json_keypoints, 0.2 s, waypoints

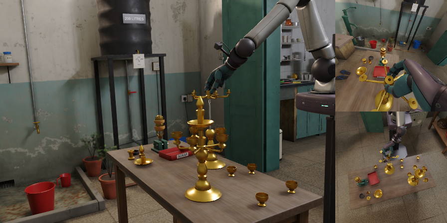R 560 -158 343, 46 -4 -88, -8 -100 0, 23, tips 15 28 124, 24 65 126, 6 67 125, -10 43 56, -22 42 51. Base. Camera 1190 1016 462, -34 -93 -15, -94 35 -5
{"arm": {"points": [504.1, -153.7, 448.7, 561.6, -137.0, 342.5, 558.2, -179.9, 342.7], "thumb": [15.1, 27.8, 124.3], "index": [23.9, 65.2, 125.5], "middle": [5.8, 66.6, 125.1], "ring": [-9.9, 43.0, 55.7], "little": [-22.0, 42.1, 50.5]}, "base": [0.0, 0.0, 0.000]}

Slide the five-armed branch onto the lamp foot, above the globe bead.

{"arm": {"points": [503.9, -154.4, 443.1, 561.3, -144.9, 337.2, 559.4, -173.1, 337.5], "thumb": [17.1, 45.0, 119.5], "index": [22.7, 56.8, 123.3], "middle": [6.4, 58.9, 122.5], "ring": [-10.0, 43.3, 55.5], "little": [-21.3, 41.2, 51.0]}}
